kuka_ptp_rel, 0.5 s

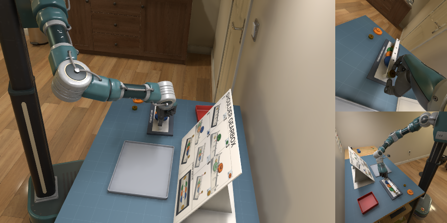R joints 7 62 -25 87 97 -55 -70, 433 -332 62, 0 0 -100, 45 89 -1, 17, tips 17 24 107, 17 69 108, 6 44 74, -10 40 66, -22 39 59. Torso joints 826. Base. Camera 85 -1275 801, 30 77 -57, 94 -32 7

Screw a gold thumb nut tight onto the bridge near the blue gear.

PTP_REL {A1 18.94, A2 -9.19, A3 -10.42, A4 -14.79, A5 -5.04, A6 -31.72, A7 -37.69}
GRIP(17.5)
